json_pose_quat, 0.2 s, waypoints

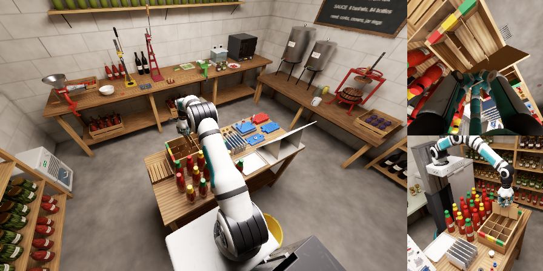R 745 -95 250, 0 0 -100, 0 -100 0, 9, tips 0 -8 145, 11 -2 147, 8 13 147, -8 13 147, -10 -2 149. Base. Camera 15 148 1010, 61 -33 -72, -47 -88 0
{"arm": {"position": [0.745, -0.095, 0.250], "rotation": [0.000, 1.000, -0.002, -0.001], "gripper": 0.009, "thumb": [0.000, -0.008, 0.145], "index": [0.011, -0.002, 0.147], "middle": [0.008, 0.013, 0.147], "ring": [-0.008, 0.013, 0.147], "little": [-0.010, -0.002, 0.149]}, "base": [0.000, 0.000, 0.000]}

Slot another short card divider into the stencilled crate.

{"arm": {"position": [0.747, -0.095, 0.242], "rotation": [-0.021, 0.999, -0.006, -0.033], "gripper": 0.000, "thumb": [0.000, -0.005, 0.144], "index": [0.008, 0.001, 0.144], "middle": [0.006, 0.008, 0.144], "ring": [-0.006, 0.008, 0.143], "little": [-0.005, 0.004, 0.146]}}
